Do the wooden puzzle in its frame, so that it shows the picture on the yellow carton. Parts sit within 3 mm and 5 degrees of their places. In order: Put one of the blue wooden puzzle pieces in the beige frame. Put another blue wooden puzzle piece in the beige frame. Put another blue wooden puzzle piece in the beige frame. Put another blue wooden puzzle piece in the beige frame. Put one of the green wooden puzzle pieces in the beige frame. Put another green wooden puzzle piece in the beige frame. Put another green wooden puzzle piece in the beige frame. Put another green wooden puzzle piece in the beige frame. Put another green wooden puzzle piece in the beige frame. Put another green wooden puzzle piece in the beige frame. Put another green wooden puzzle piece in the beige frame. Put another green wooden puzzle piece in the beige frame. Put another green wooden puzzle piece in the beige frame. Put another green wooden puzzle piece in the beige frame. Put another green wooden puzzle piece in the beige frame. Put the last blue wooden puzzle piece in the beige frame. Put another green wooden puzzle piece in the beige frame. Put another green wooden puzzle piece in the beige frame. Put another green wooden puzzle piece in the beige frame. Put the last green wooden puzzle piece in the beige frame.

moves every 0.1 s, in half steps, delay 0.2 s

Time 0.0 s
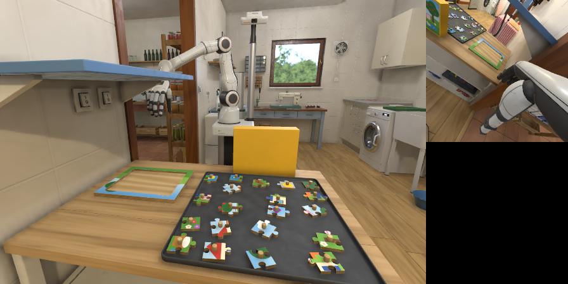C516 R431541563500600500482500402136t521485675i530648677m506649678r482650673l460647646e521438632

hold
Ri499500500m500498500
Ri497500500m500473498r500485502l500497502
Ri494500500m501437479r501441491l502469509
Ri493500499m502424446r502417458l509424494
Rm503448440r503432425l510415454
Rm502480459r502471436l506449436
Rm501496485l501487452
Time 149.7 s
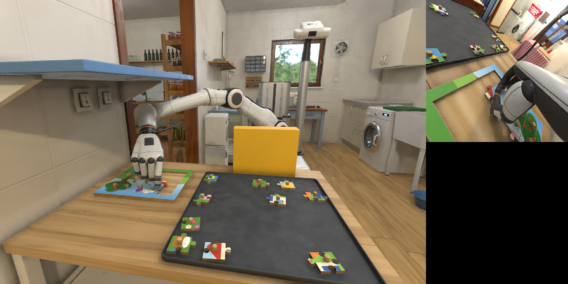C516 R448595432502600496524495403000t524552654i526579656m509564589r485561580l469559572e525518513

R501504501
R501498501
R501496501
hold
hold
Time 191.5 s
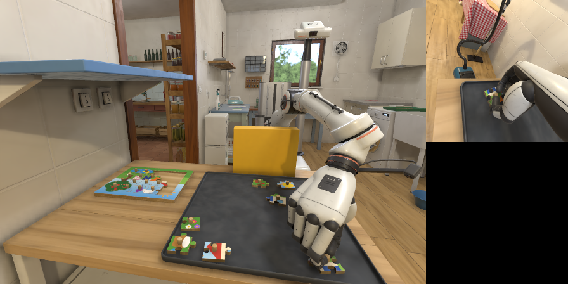C516 R560595340496600497423495436003t525549655i525584657m509562605r486557594l470555585e589520470

Rt500500499i500499499
Rt500502498i500497498m500500499r500500499l500500499
Rt501505497i501495497m500500495r500500496l500500496
R499496501t501507497i501493497l501500496
R499476501i501494497m500500495r500500496l501501496
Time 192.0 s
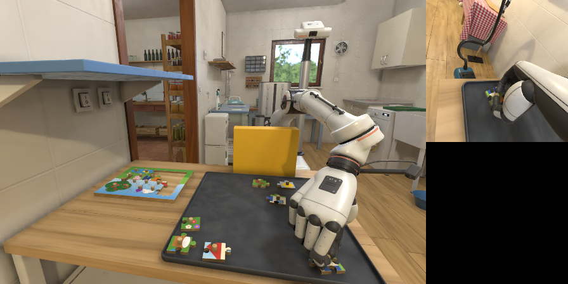C516 R560595339496600496423495436000t524551655i526580657m509562605r486557594l470555585e589520470

R494456505t501507497i501493497m500500496r500500496l501501496
R469450526500490500500m500500496r500500496
R439462546500482500500m500500496r500501496l501501497
R419478559500476500500m500500496r500501496l500501497
R414492561501474499500m500500496r499501496l500501497
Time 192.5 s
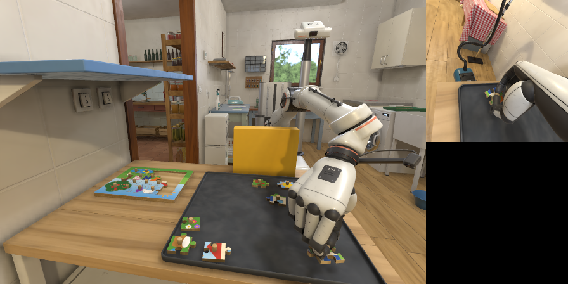C516 R558588341496600496425494434000t524551654i526579656m509562597r486557587l470556578e588516473

R410498562500474497500m500500496r499501496l500501497
R410498559499474499500
R409496560500474500500m500502498r500502498l500501498
R409496560500474500500
R409498558499474499500
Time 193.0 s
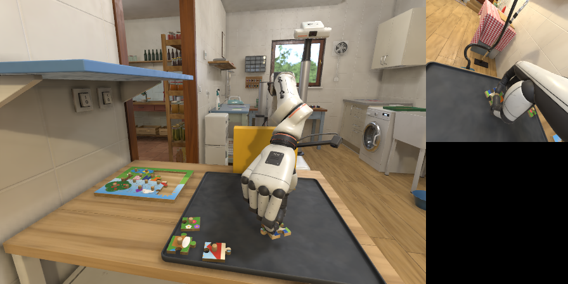C516 R534586356497600496443495418000t524551654i526579656m509562591r486558581l470558574e577501488

R410498556499474499500m500500499r499502499l500501500
R412498558500474500500
R413498559500474500500
R411498560500472500500
R413498559501472499500
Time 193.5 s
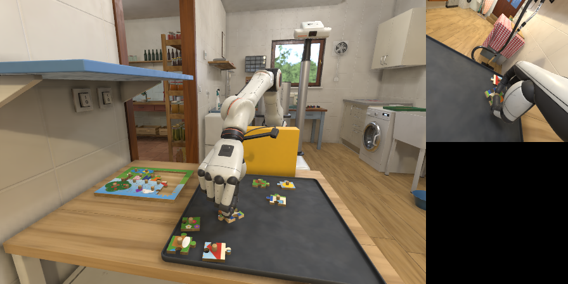C516 R509585372498600495466494406000t524551654i526579656m509564589r485561580l469560572e565497496

R416498562501474499500
R418500565500474500500
R420498569500472500500
R422498572500472500500
R428500575500474500500
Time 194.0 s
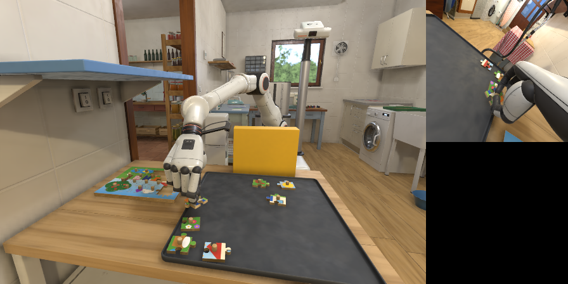C516 R485585388499600495491495401000t524551654i526579656m509564589r485561580l469560572e551502501

R431500581501474499500
R437498585501474499500
R443500588501474499500
R451500592501474499500
R455500599503474500500
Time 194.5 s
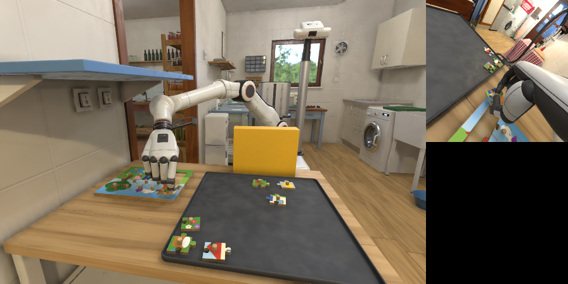C516 R464585409501600494516494402000t524551654i526579656m509564589r485561580l468560572e536510506

R465498601503474500500
R474500598504476499500
R481506586504480499500
R490510566504486499500
R499520540504492499500
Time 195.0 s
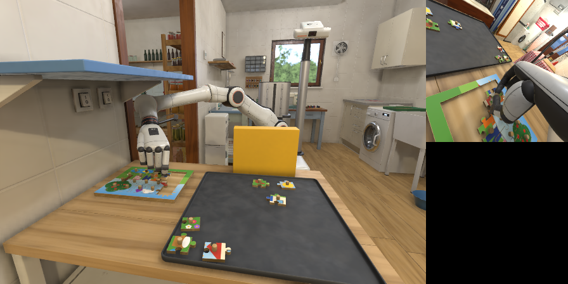C516 R452585435501600494540494408000t524551654i526579656m509564589r485561580l469560572e526517513

R502528517
R503526503
R503516500
hold
hold
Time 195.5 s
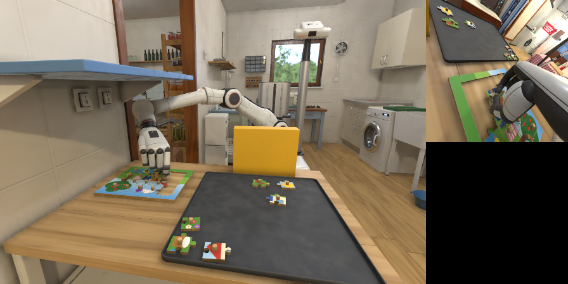C516 R451591444503600495546494411000t524551654i526579656m509564589r485561580l468560572e523519516

hold
hold
R503498500
R506498500
hold
hold
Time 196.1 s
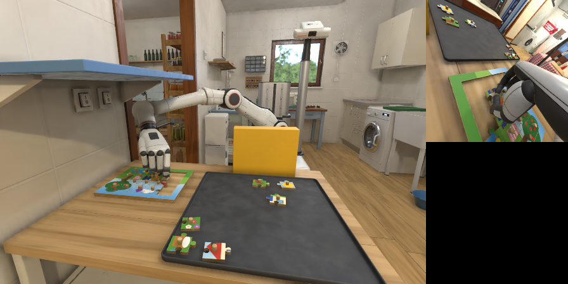C516 R451592444502600496546495411000t524551654i526579656m509564589r485561580l468560572e523519516

hold
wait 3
R501498501499502499500
R501498501499504499500
R501500501497504500500
R503504500
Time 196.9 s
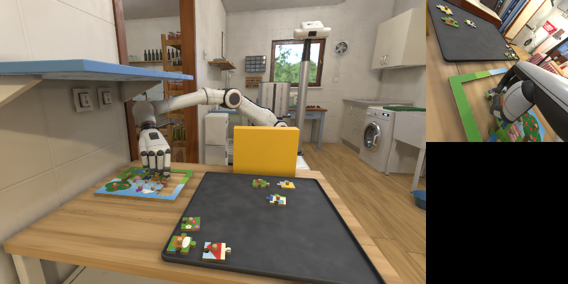C516 R451592444503600495545494411000t524551654i526579656m509564589r485561580l468560572e524518516

R501506501
R503508503
R503506503
R501506501
R501504501
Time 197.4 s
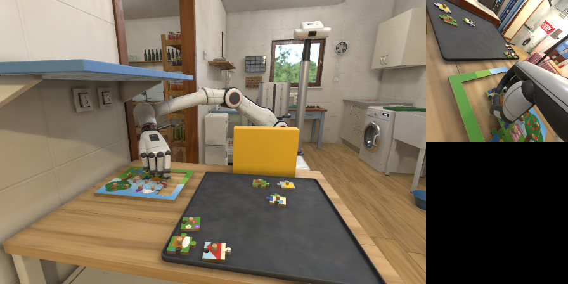C516 R451594444503600494544493410000t524551654i526579656m509564589r485561580l468560572e524518517

R503504500
R501498501
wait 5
R503498500
hold
R501498501500498500500
hold
hold
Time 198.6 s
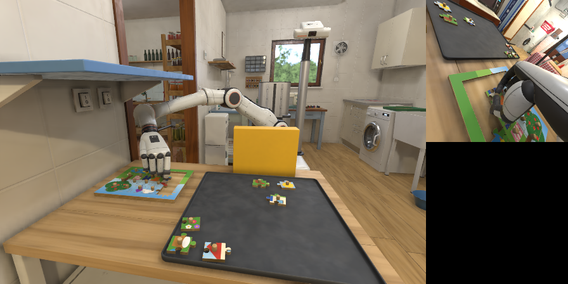C516 R451595444503600494544493410000t524551654i526579656m509564589r485561580l468560572e524518517

hold
Rt501503499i501496498
R503496500501500501500t501500500i500499500
R503494500t500499500i500501500
Rt500499500i500502500
R501494501t500498499i500502499
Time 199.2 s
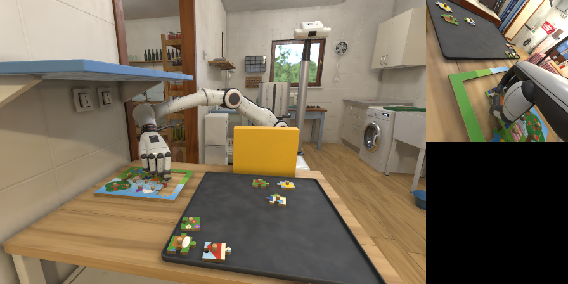C516 R451595444503600495544494411000t525551654i526579657m509564589r485561580l468560572e524518516

R501490501t500497500i500503500
R504478502501500501500t500493500i499508500m500499506r500497504l501497503
R504462496t500496500m500499508r501495505l500498504
R514454468500502500500t500498500m500499508r500498508l501497507
R522458439m500500509r500499506l501499505
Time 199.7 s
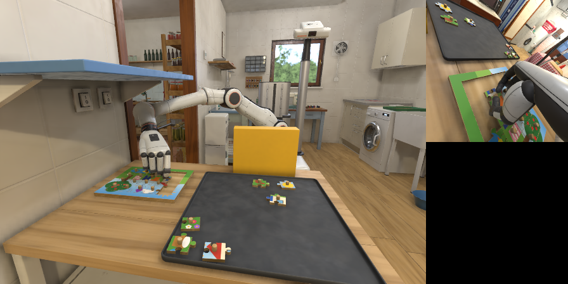C516 R451592444502600495544495411006t524546654i526584657m509563590r485560581l469559573e524518516

R531472413501504499500m500500508r500499505
R536486407500508500500m500500503r500500503l501500502
R539492407499510501500m499500503r500500503l500500502
R540490411499510501500r500500503l500500502
R543492408499514501500r500500503l500500502
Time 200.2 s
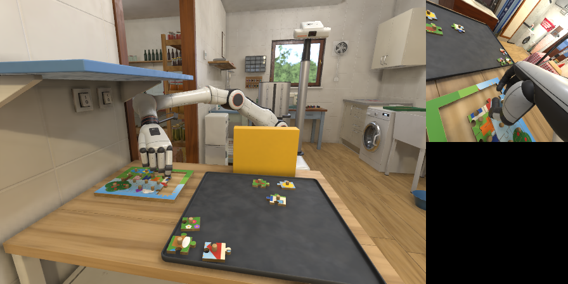C516 R457584426503600496541495409010t524544654i525589657m509562603r486556590l469556581e527519509

R546496408499516501500m500500501r500501502l501500502
R550494413497518503500
R550494413497520503500l501499501
R554496414497522503500
R557500414497524503500
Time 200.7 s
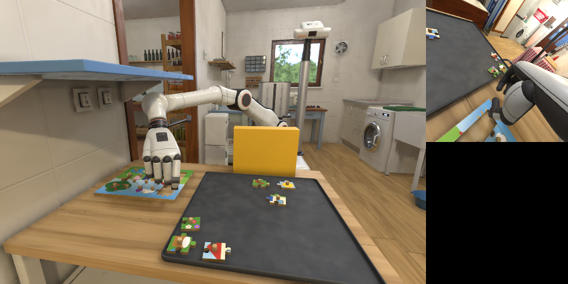C516 R469583402502600497528496404010t524544654i525589657m509562605r486557594l470556584e534518499

R561498416497526503500
R561498419497528503500
R565500420497530503500
R567502422497532503500
R566502425497534503500
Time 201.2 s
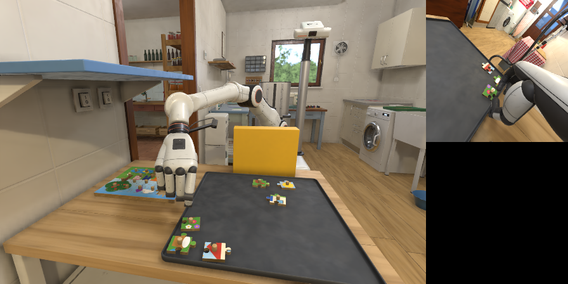C516 R485583379501600497506497400010t524544654i525589657m509562605r486557594l470555584e545514492

R568504429497536503500
R562504440497532503500
R548502455499524501500
R535500467499518501500
R525500477499514501500
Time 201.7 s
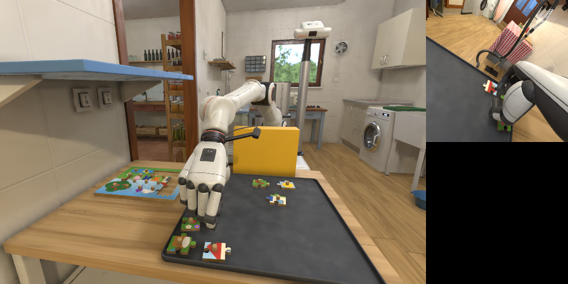C516 R503585359499600496475496403010t524544654i525589657m509562605r486557594l470555584e557512485

R515500489
hold
hold
hold
hold
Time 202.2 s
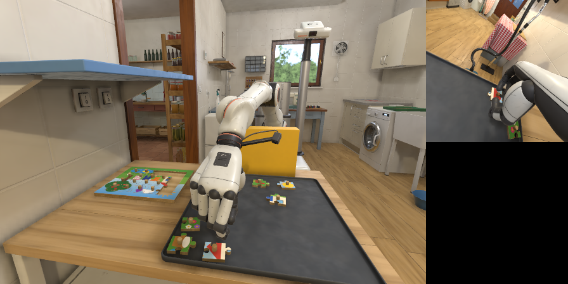C516 R508585353499600496465495407010t524544654i525589657m509562605r486557594l470555584e561513482

hold
R500500503
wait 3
B500497500
B500487500
R497498503 B500473500
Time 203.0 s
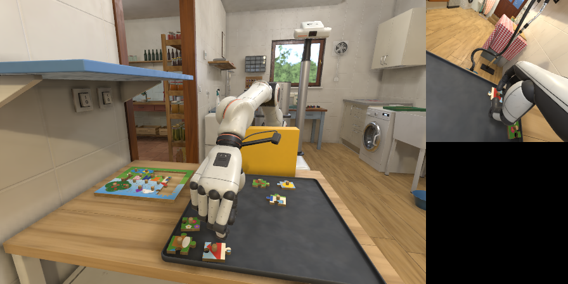C516 R508585353499600496465495406010t524544654i525589657m509562605r486557594l470555584e561513482

B500459500
B500449500
B500442500
B500441500
B500442501
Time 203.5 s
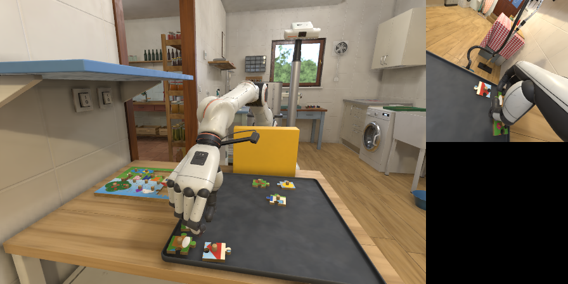C516 R492585357498600496465495406010t524544654i525589657m509562605r486557594l470555584e545513486

B500445501
B499453500
B499464500
B500477500
B501491500
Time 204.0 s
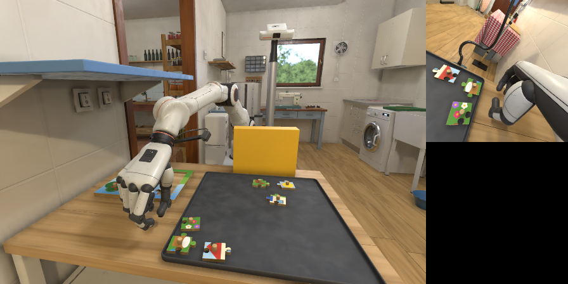C516 R462585363499600496465495406010t524544654i525589657m509562605r486557594l470555584e515513492

hold
hold
hold
hold
hold
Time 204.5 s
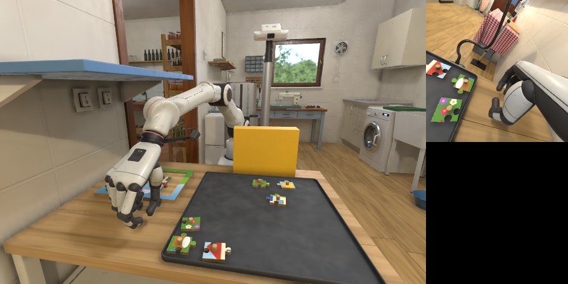C516 R457585364499600496465495406010t524544654i525589657m509562605r486557594l470555584e509513493

R501498501
hold
hold
R516490494
R535484484
R559486472
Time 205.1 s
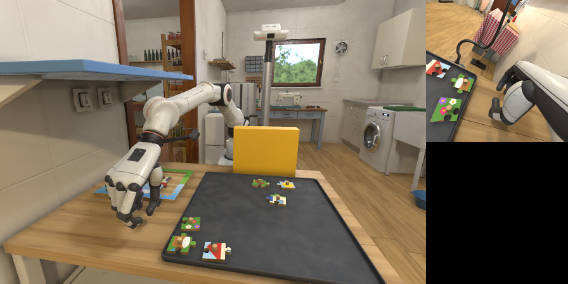C516 R457585364499600496465495406010t524544654i525589657m509562605r486557594l470555584e509513493

R571496467
R566508468
R548520478
R523524490
R509522497
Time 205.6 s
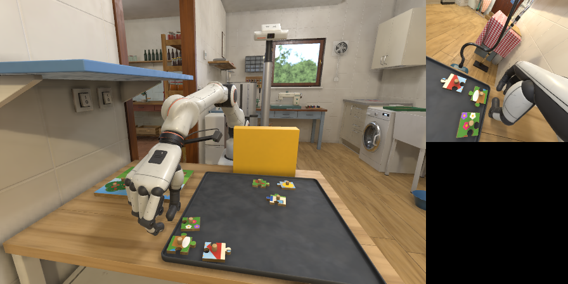C516 R472585356498600496465496406010t524544654i525589657m509562605r486557594l470555584e515514489

R500512503
R500504503
hold
hold
hold
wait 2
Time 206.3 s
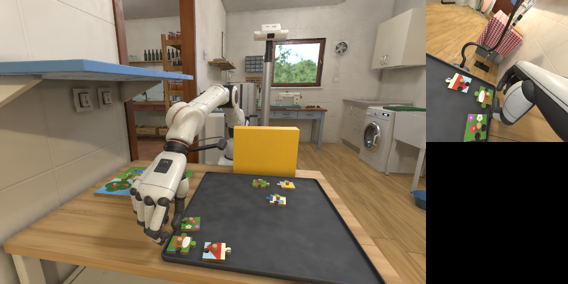C516 R475589355498600496465495406010t524544654i525589657m509562605r486557594l470555584e516515488

R514512498t500505500i500495500
R527524494
R529528493i500495500
R520516495t500502501i501495500
R510508499500502500500i501495500
Rt500503500i501494500
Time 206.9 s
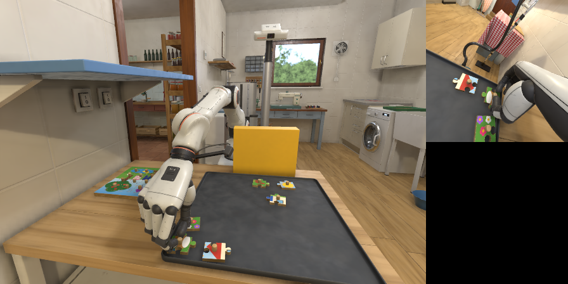C516 R479594354499600496465495406003t524549654i525585657m509562605r486557594l470555584e518515487

Rt500504500i500494500
Rt500500499i500499499
R500498503t500502498i500497498m500500499r500500498l500500499
Rt501505497i501495496m500499495r500500496l500500496
R500494503t501507497i501493496r500500496l501501496
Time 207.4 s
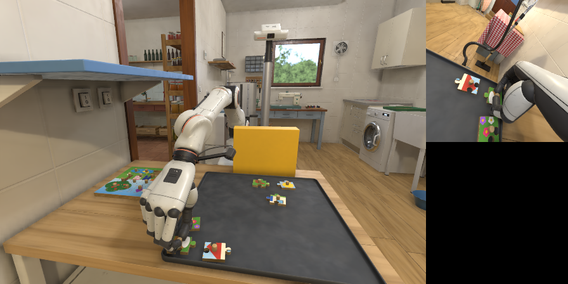C516 R480595354498600496464496407000t524550655i526580657m509562605r486557594l470555584e519516487

R500474503m500500495r500500496l501501496
R498454507500502500500t501507497m500500495r500500496l501501496
R489446538500516500500r500500496
R475456573500530500500m500500496r500501496l500501497
R468472592500538500500m500500496r500501496l500501497
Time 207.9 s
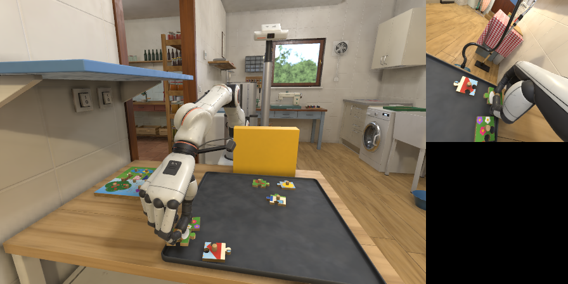C516 R479589355498600496462495408000t524551654i526578656m509561597r486557587l470557578e519514488

R465486601501544501500
R465494606501546501500m500501496r499501496l500501497
R465494606503546500500
R465496603504546502500
R464496605504546502500m500502498r500502499l500501499
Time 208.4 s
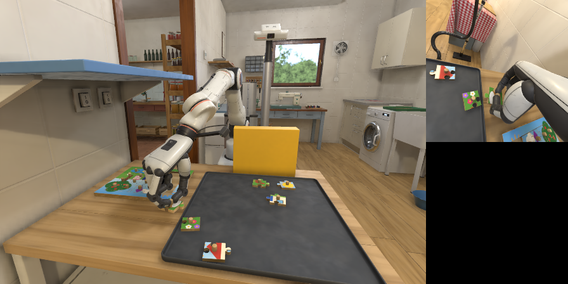C516 R470583381497600495430494429000t524551654i526578656m509562591r486558581l469558573e523496505

R465496606504544502500
R464498605504544499500
R465500603504546499500r499502499
R467502602506546500500
R465502603504546502500
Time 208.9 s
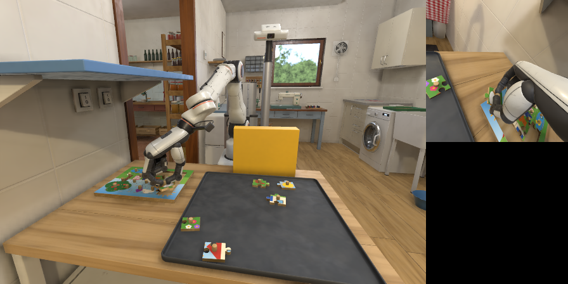C516 R460582409496600496407495464000t524551654i526578656m509564589r486560580l469559572e526487519

R464504605504546502500
R465504606503546500500
R464506605504546499500
R464506605504546499500
R465508603503544500500
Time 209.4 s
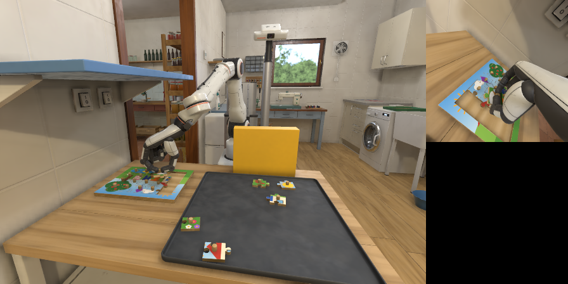C516 R450583436495600498400495506000t524551654i526578656m509564589r485561579l469559572e527483527

R473510585503536500500
R479514563504528499500
R487522539506518500500
R494526517504508502500
R498524504
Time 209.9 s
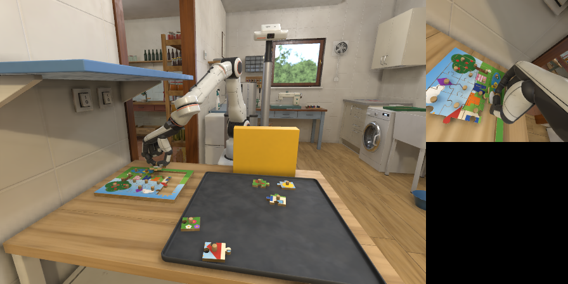C516 R442586459496600501408496539000t524551654i526578656m509564589r485561579l469559572e526482532

R501518501
hold
R501502501
hold
hold
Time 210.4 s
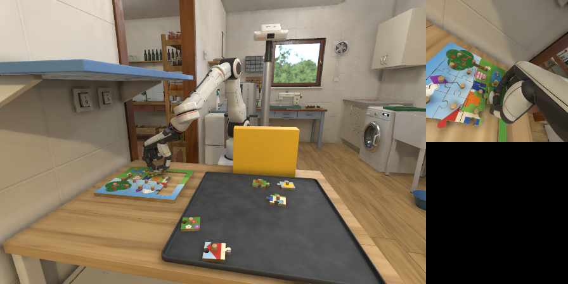C516 R441591460495600502409495540000t524551654i526578656m509564589r485561579l469559572e524483530

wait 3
R501498501500504500500
R501500501500510500500
R501504501500512500500
R500506500
R500506500
R501506501
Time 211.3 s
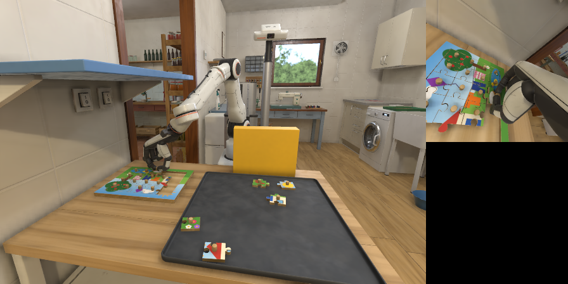C516 R441592460496600503411495546000t524551654i526578656m509564589r485561579l469559572e523483528

R501508501
R501508501
R500506503
R500504503
R501504501
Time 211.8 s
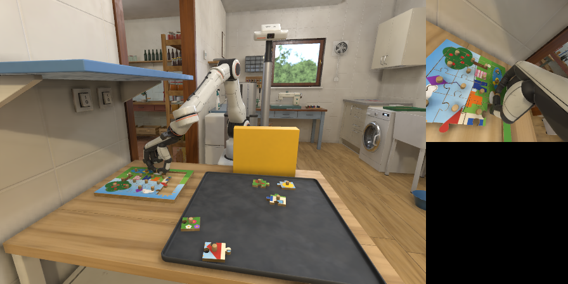C516 R441594460496600503411495546000t524551654i526578656m509564589r485561579l469559572e523484527

R501504501
R501498501
hold
hold
hold
hold
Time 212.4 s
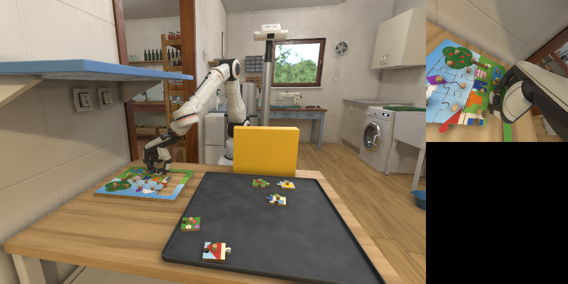C516 R441595460496600503411495546000t524552654i526579656m509564589r485561579l469559572e523484527

hold
hold
R501498501500502500500
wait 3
Rt501503499i501497499
Rt500500499i500499500
R500496503t500499500i500501500
Rt500499500i500502500
R501496501t500498500i500502500
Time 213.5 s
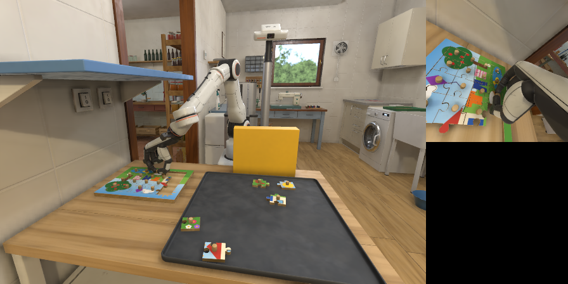C516 R441595460496600503412495547000t524551654i526579656m509564589r485561579l469559572e523484526

R501492501t500497500i499503500
R500476500t500493500i499508500m500498506r500497504l501498504
R506462497t500496501i499507500m500497510r501496505l500498504
R533456486499504499500m500497511r500498508l501497508
R566460471499510499500m500500509r500499505l501499505
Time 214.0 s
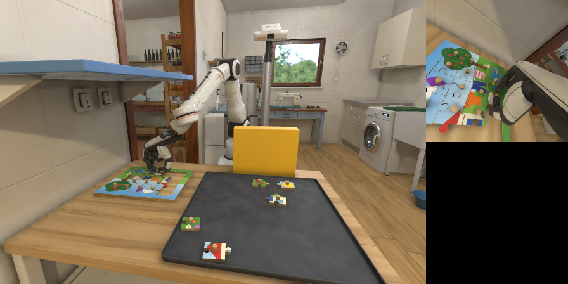C516 R441592460496600503412495547006t524546654i525584656m509564590r485560581l469559573e523484527

R588472459500512500500m500502505r500500503l501500504
R595488458500512500500m500500503r500500503l501500502
R598496458501512499500m500500502r500500503l500500502
R601496458501512499500r500500503l500500502
R600496461500512497500r500500503l500500502
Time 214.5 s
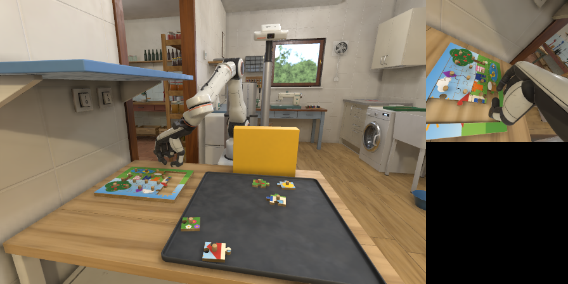C516 R459584452495600502416495554010t524544655i525589657m509562604r486557589l469556581e529483527

R600496464500512497500r500500503
R602498466500512497500l501499501
R602500468500514497500l501499501
R602500471500514497500
R603500473500512497500
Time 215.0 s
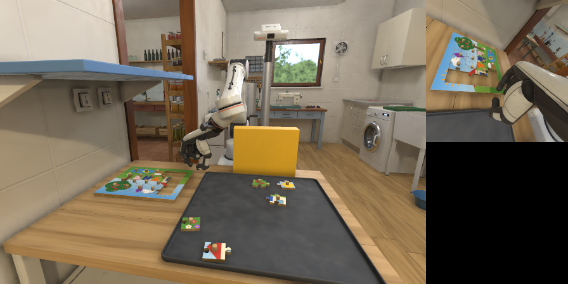C516 R486583442495600503423494563010t524544655i525589657m509562605r486557594l469556584e534485519

R604500474499512496500
R604500477499512496500
R606502478499512499500
R605502481500512497500
R604502483500514497500
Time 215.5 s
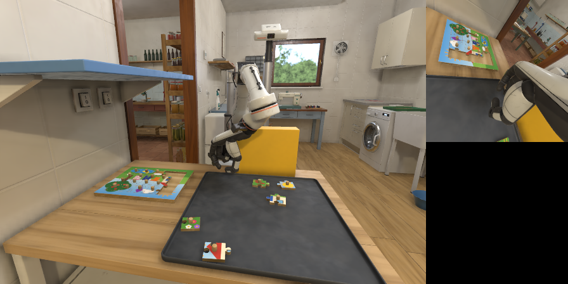C516 R514583435496600503431495573010t524544655i525589657m509562605r486557594l470555585e542489511

R604504485500514497500
R605506487500512497500
R605504490499512499500
R605504493499512499500
R601506494500512497500
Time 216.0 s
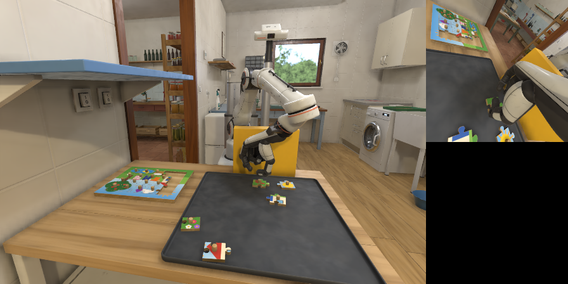C516 R543584430496600504441494580010t524544655i525589657m509562605r486557594l470555585e551496503

R585506495499510496500
R568506497499508496500
R544510500500506497500
R523516501
R508512500
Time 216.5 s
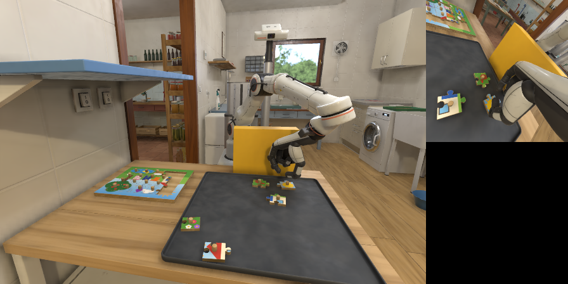C516 R568585429496600504450495586010t524544655i525589657m509562605r486557594l470555585e560503497

R501502501499500499500
hold
hold
hold
hold
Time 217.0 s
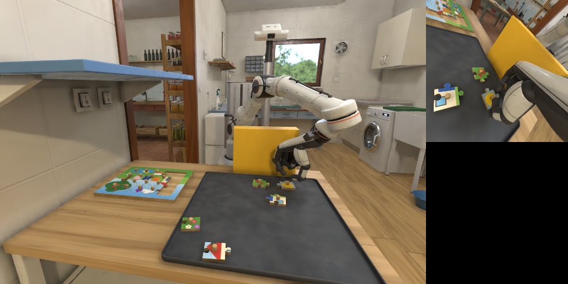C516 R571588429497600504451495587010t524544655i525589657m509562605r486557594l470555585e562504496

hold
R497498503
hold
R499498501
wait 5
R499516501t500505500i500495500
R497532503
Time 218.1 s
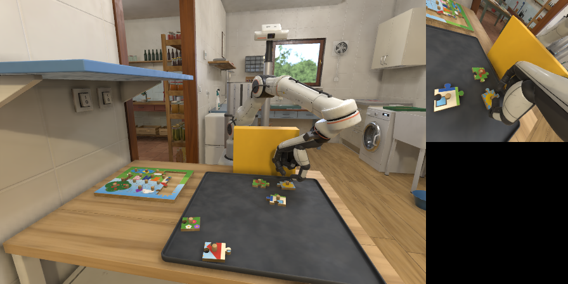C516 R571588429497600504451495587010t524544655i525589657m509562605r486557594l470555585e561504496

R497532503i500495500
R499520501t500503500i500495500
R500510503i501495500
Rt500503500i501495500
Rt500499500i500498500
